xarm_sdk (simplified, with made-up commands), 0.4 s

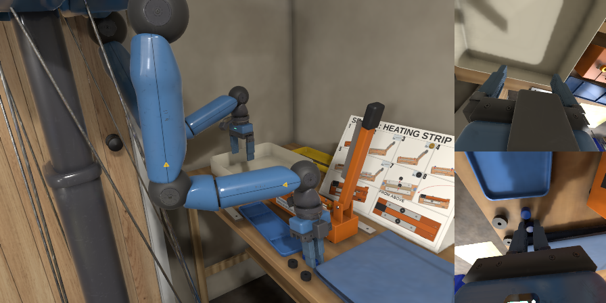R 343 -368 795, -1 -17 -98, 100 -6 0, 17. L 478 134 913, 0 0 -100, 0 -100 0, 94. Base. Camera -166 -844 1347, 48 81 -34, 84 -53 -8
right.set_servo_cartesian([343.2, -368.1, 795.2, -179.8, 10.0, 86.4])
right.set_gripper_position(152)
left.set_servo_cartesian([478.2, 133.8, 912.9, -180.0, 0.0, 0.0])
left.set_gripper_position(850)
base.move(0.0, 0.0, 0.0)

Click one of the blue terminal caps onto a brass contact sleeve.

right.set_servo_cartesian([342.9, -367.4, 805.7, -179.8, 10.0, 86.4])
right.set_gripper_position(0)
base.move(-0.1, 0.0, 0.0)
